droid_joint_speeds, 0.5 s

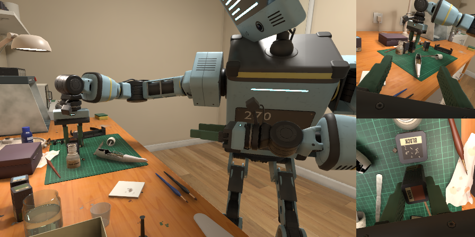R joints -11 76 55 87 79 -98 -62, 339 -689 59, 0 -1 -100, 73 -68 1, 31. L joints 107 12 -93 105 -146 -3 -142, 388 -220 157, -9 -100 0, -100 9 -1, 70. Torso joints 296. Camera 939 -123 298, -94 -27 -19, -28 96 2

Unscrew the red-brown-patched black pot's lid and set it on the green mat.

[0.00, -0.01, 0.01, 0.00, 0.00, 0.00, -0.72, 1.00, 0.00, 0.00, 0.00, 0.00, 0.00, 0.00, 0.00, 0.36, 0.000]
